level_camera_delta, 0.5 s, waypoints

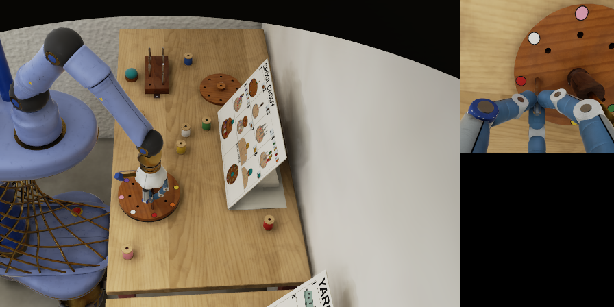R -131 1423 965, -1 100 -1, 32 1 95, 3, tips 0 -10 146, 8 4 147, -9 5 146. Base. Camera 1512, 6 78 63, 100 -7 0

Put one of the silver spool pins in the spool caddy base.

R500510500500500500497t500508496i491494494m508495495 B500500500
